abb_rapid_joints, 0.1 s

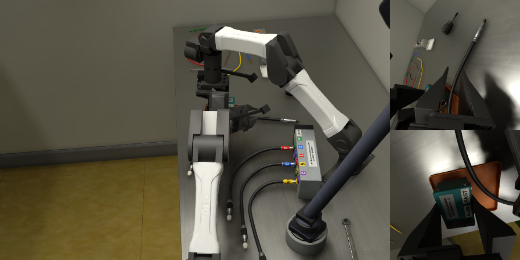R joints 8 52 44 82 90 -29, 504 -254 54, 2 1 -100, -61 79 -1, 60. L joints 50 50 82 -15 65 103, 379 -260 65, 19 -89 -42, -49 29 -82, 25. Camera -371 681 969, 58 -52 -63, -70 -71 -6
T_ROB_R: MoveAbsJ [8.5,52.1,44.3,82.2,89.5,-29.4], vmax, fine, tool0;
T_ROB_R: g_MoveTo 59.8;
T_ROB_L: MoveAbsJ [50.5,50.0,82.2,-14.5,65.5,102.6], vmax, fine, tool0;
T_ROB_L: g_MoveTo 24.6;

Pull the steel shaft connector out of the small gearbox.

T_ROB_R: MoveAbsJ [8.5,52.3,44.4,82.2,89.5,-29.4], vmax, fine, tool0;
T_ROB_R: g_MoveTo 74.8;
